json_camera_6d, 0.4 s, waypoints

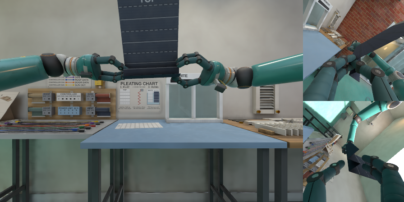R 88 -99 378, -99 -8 -10, 13 -65 -75, 41, tips 0 -30 145, 12 28 146, -12 28 146. L -90 -105 394, 100 5 9, 10 -59 -80, 0, tips 0 2 144, 12 -3 145, -12 -2 146. Base. Head 0 0. Camera 981, 0 -100 0
{"right": {"position": [0.088, -0.099, 0.378], "rotation": [0.001, 0.758, -0.653, 0.127, -0.648, -0.751], "gripper": 0.041, "thumb": [0.000, -0.030, 0.145], "index": [0.012, 0.028, 0.146], "middle": [-0.012, 0.028, 0.146]}, "left": {"position": [-0.090, -0.105, 0.394], "rotation": [-0.013, -0.803, 0.596, 0.097, -0.594, -0.799], "gripper": 0.000, "thumb": [0.000, 0.002, 0.144], "index": [0.012, -0.003, 0.145], "middle": [-0.012, -0.002, 0.146]}, "base": [0.000, 0.000, 0.000], "head": [-0.001, 0.001]}

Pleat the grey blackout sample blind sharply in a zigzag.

{"right": {"position": [0.090, -0.099, 0.378], "rotation": [0.001, 0.757, -0.653, 0.127, -0.648, -0.751], "gripper": 0.032, "thumb": [0.000, -0.025, 0.145], "index": [0.012, 0.025, 0.147], "middle": [-0.012, 0.025, 0.146]}, "left": {"position": [-0.089, -0.105, 0.394], "rotation": [-0.013, -0.803, 0.596, 0.096, -0.594, -0.799], "gripper": 0.000, "thumb": [0.000, -0.026, 0.124], "index": [0.012, 0.019, 0.131], "middle": [-0.012, 0.023, 0.130]}, "base": [0.000, 0.000, 0.000], "head": [-0.002, 0.001]}
